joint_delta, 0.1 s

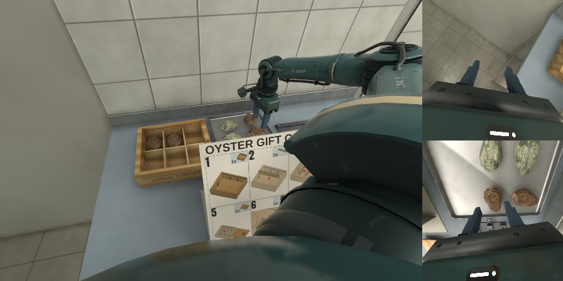R joints 77 80 -97 75 -87 70 -76, 395 -579 90, -1 0 -100, 94 -33 -1, 50. L joints 93 62 -103 125 -126 62 64, 483 218 204, 57 -10 -82, -16 -99 1, 56. Torso joints 495. Base. Head -42 46. Camera 89 -54 574, 52 -47 -72, -67 -74 0

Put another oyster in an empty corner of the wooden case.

R486495496475510482471500 L500499500500500500500500 B500500500
